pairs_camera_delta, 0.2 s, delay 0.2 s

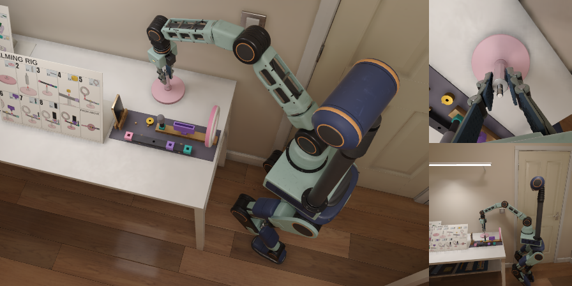R -190 -262 1709, -1 44 90, 65 -68 35, 24. Base. Camera 1511, 2 -45 -89

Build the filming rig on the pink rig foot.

position x=+3 y=+1 z=+5 rotation rx=-0.6 ry=-0.4 rz=+0.2 grip=-13 | base forward=+0 left=+0 turn_left=+0.0
